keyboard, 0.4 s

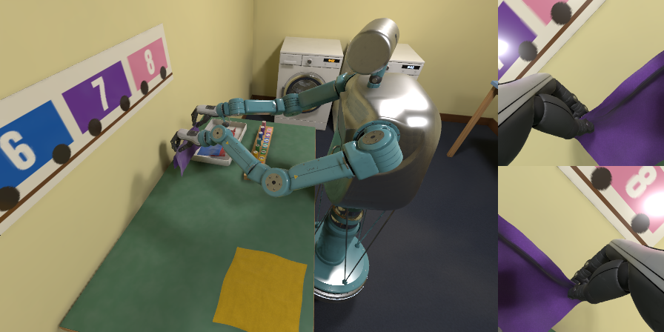R -245 622 1008, -56 82 12, -80 -57 18, 0, tips 15 38 126, 21 53 126, 5 52 127. L -286 621 817, -56 82 12, 80 57 -17, 0, tips 15 -38 125, 21 -53 126, 4 -52 126. Base. Camera 818, 0 66 75, 100 -1 0

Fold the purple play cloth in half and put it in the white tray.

B -1 -107 -1.0
